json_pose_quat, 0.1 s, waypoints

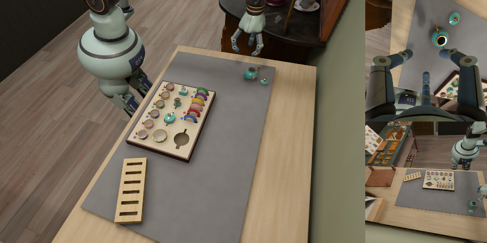R 587 33 134, -2 0 -100, -16 -99 0, 63, tips 0 -40 147, 34 20 147, -34 20 146. Base. Camera 658 -758 682, -28 53 -80, 93 36 -8
{"arm": {"position": [0.587, 0.033, 0.134], "rotation": [0.001, -0.997, 0.078, 0.010], "gripper": 0.063, "thumb": [0.000, -0.040, 0.147], "index": [0.034, 0.020, 0.147], "middle": [-0.034, 0.020, 0.146]}, "base": [0.000, 0.000, 0.000]}

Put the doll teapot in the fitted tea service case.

{"arm": {"position": [0.618, 0.010, 0.103], "rotation": [-0.001, -0.995, 0.100, 0.004], "index": [0.035, 0.020, 0.146]}}
